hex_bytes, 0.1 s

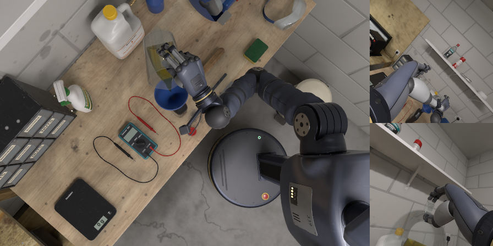R -49 745 233, -67 34 66, -9 -92 39, 39, tips 15 19 124, 24 73 125, 6 74 125, -10 43 55, -22 42 51. L 97 508 -250, -14 8 99, 99 7 14, 96, tips 15 12 123, 21 -106 124, 4 -106 125, -13 -107 122, -28 -104 102. Camera 1198, 1 100 7, 100 -1 0

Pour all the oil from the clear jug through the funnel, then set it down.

8097FC7F37EF7FD7EDBE4800800800800800800800800800800800800800800800800800800800800800000800800800800800800800800800800800800800800800
